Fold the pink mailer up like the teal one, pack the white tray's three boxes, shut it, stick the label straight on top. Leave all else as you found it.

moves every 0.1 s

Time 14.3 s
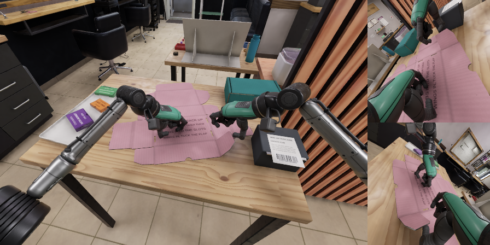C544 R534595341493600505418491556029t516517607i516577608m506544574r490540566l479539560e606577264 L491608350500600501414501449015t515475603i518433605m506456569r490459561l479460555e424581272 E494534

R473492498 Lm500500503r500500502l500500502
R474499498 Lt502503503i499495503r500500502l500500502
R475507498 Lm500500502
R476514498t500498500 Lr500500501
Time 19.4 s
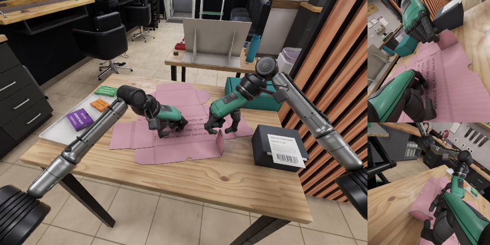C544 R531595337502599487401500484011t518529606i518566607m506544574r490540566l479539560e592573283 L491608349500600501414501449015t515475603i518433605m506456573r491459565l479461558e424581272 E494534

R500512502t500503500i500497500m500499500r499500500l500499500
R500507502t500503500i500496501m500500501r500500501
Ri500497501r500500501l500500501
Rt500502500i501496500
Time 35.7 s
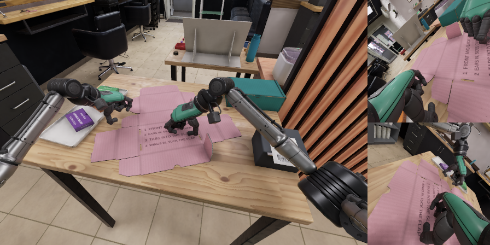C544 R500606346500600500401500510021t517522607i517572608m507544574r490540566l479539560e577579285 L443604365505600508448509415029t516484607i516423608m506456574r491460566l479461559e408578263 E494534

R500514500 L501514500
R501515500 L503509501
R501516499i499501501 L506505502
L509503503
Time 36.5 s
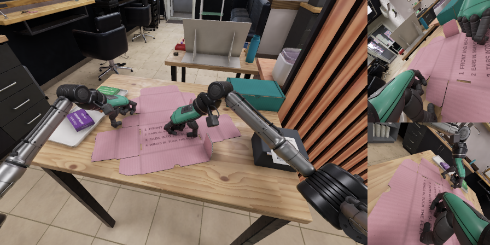C543 R500608347500600501401500511021t516522605i517572606m507544574r490540566l479539560e577580286 L446607367504600508448509415030t514484607i516423608m506456574r491460566l479461559e410579265 E494534

Rt500505500i500496500m500500497r500500497l501500497 L503499503t503499500
Rm500500497r500500497 L503495502
Rt501503501i500498501m500500497r500500497l501500497 L505488502t504499500
R502514499t501502502i500499502m500500497r500500497 L507482503t504499499
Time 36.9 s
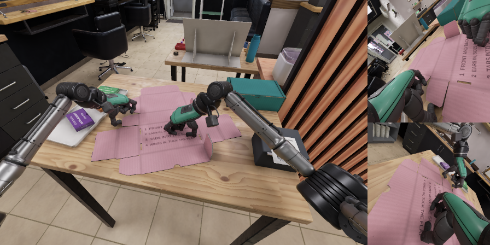C544 R500608347500600501401499511018t516524604i517569605m507544570r490540563l479539556e577580285 L446605367504600508448509415030t514484607i516423608m506456574r491460566l479461559e410578265 E494534

Rt501500502i500500502m500500497r500500497l500500498 L512478504
Ri500501502m500500497r500501498l500501498 L517477505t505499499
Rt500498502m500500499l500501499 L522480506
Rm500500502r500501501l500500501 L526485507
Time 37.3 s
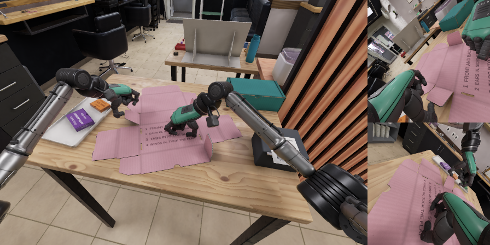C544 R500608347499600501401499511017t516525604i517569605m507544567r490541560l479540554e577580286 L451596368504600508448509415029t515483607i516423608m506456574r491460566l479461559e412576269 E494534

Rr500500502l500500502 L527492507
Rt500498503i499502503m500500503r500500503l500500502 L526498507t504500500
Rm500500503l500500502 L525507506
Rr500500502 L524515507t503502501
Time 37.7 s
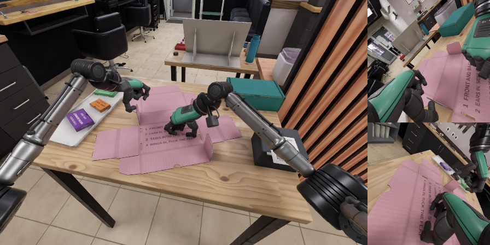C544 R500608347499600501401499511017t516525604i517569605m507544570r490541563l479540556e577580286 L461592371505600508448509415026t518480606i516423608m506456574r491460566l479461559e417574273 E494534

Rl500499502 L524521507t501503501
Rm500500501 L522523507t499504501
Rr500500501 L519519506t499502500
L514520504t498502500
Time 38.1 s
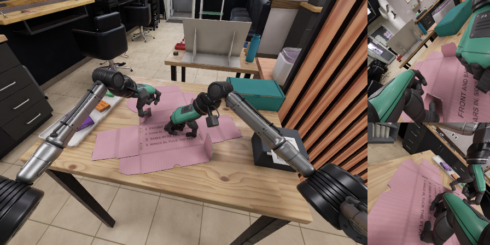C544 R500608347499600501401499511017t516524604i517569605m507544572r490541564l478539558e577580285 L470600373504600507448508415030t519484607i516423608m506456574r491460566l479461559e423576275 E494534

Rm500500501 L510518503
L506515503t498501500
L503509502
Lt499500500
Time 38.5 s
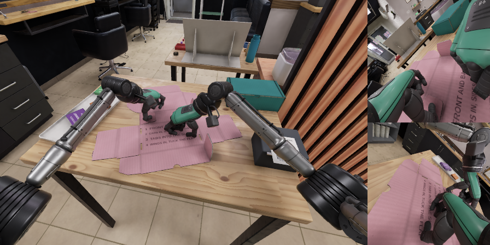C544 R500608347499600501401499511017t516524604i517569605m507544573r491541564l478539558e577580286 L473605373504600508448509415030t516485607i516423608m506456574r491460566l479461559e425577275 E494534

L498498501
L494489501t500499500
L488480500
L483477498t500499499
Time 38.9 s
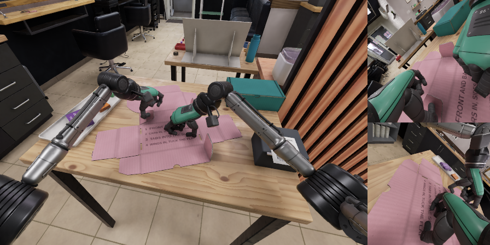C544 R499608346499600501401499511017t516524604i517569605m507544573r491541564l478539558e577580285 L471601373504600508448509415030t516484607i516423608m506456574r491460566l479461559e423576275 E494534

L478480497
L475484496
L477481496
L481478494
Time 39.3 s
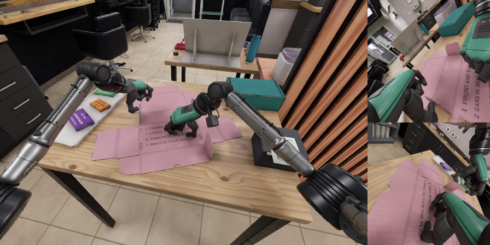C544 R500608347499600501401499511017t516524604i517569605m507544573r491541564l478539558e577580285 L462592370505600508448509415029t516483607i516423608m506456574r491460566l479461559e417574273 E494534

L487484481t500501500
L492495465
L494502454e472513468
L494502449
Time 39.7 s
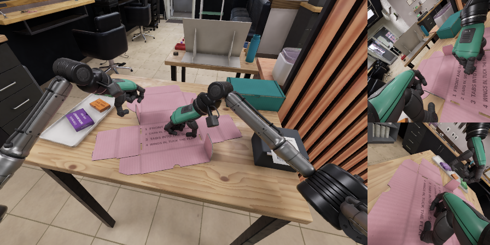C544 R500608347499600501401499511017t516524604i517569605m507544573r491541564l478539558e577580285 L458588357504600508449509415029t516484607i516423608m506456574r491460566l479461559e408577265 E494534

L495502447
L495502451
L497502470
L499502489
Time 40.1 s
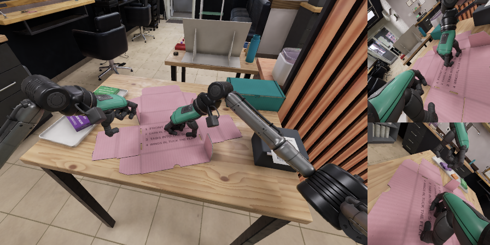C544 R500608347499600501401499511017t516524604i517569605m507544573r491541564l478539558e577580286 L456588338504600509449510415029t516484607i516423608m506456574r491460566l479461559e399580251 E494534

hold
hold
hold
hold
L500502503
